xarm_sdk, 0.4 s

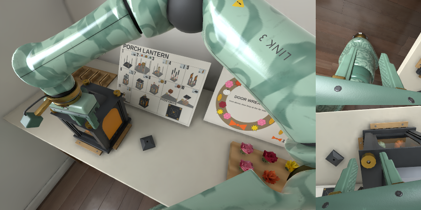R 435 99 214, 1 0 -100, 56 83 1, 40. L 299 370 198, 0 -1 -100, 77 -63 0, 40. Base. Head -20 51. Camera 149 -26 580, 59 -22 -78, -35 -94 0
right.set_servo_cartesian([435.2, 98.5, 214.0, 179.6, 0.2, 145.6])
right.set_gripper_position(310)
left.set_servo_cartesian([299.1, 369.7, 198.1, 179.8, 0.4, 50.7])
left.set_gripper_position(310)
base.move(0.0, 0.0, 0.0)
head.move(-20.5, 51.0)

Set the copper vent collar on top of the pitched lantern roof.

right.set_servo_cartesian([421.0, 48.2, 243.6, 179.6, 0.2, 151.1])
right.set_gripper_position(500)
left.set_servo_cartesian([298.9, 369.8, 198.2, 179.8, 0.3, 50.7])
head.move(-20.4, 51.0)
